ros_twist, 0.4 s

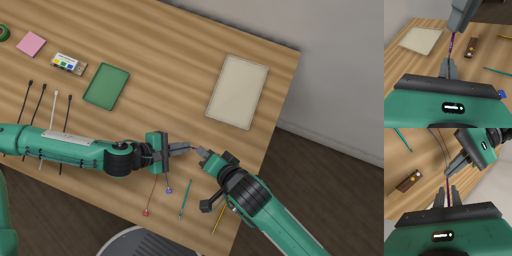R 554 76 128, 24 68 -70, -9 73 68, 18. L 549 138 72, 66 -53 -54, -75 -51 -42, 4. Camera 414 23 927, 22 15 -96, 54 -84 0

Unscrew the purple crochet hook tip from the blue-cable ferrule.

right_twist: {linear: {x: 0.005, y: 0.010, z: 0.005}, angular: {x: -0.12, y: 1.37, z: -1.49}}
right_gripper: {position: 0.018}
left_twist: {linear: {x: 0.000, y: 0.000, z: 0.000}, angular: {x: 0.00, y: 0.00, z: 0.00}}
left_gripper: {position: 0.000}
